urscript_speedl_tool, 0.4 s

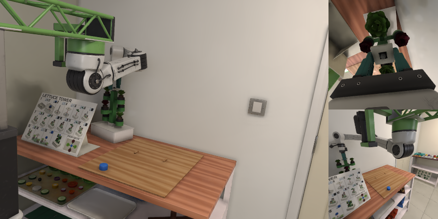R -296 243 1625, 0 100 0, 63 0 78, 51. Base. Camera 570, 2 21 98, 100 -10 0

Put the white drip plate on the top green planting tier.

speedl(in_tool([0.000, 0.000, 0.014, 0.00, 0.00, 0.00]), a=5)
rq_move(127)
set_base([0.000, 0.000, 0.000])
